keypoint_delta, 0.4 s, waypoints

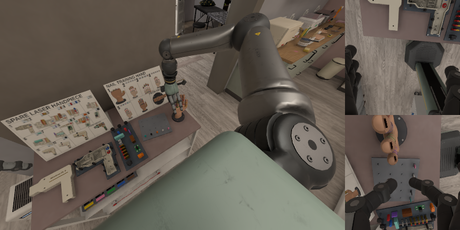R -7 526 495, 3 100 -7, 48 -8 -87, 17, tips 0 -17 144, 23 84 142, 0 17 146, -23 93 137. L -491 355 37, 0 100 0, 82 0 57, 126, tips 0 76 145, 23 -74 147, 0 -74 147, -23 -74 147. Base. Head -35 53. Camera 746, 0 80 60, 100 0 0

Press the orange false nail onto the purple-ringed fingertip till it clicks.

R439555441509500488500499495t500500500i500518487m500498500r500510492 L499501500 B500500500
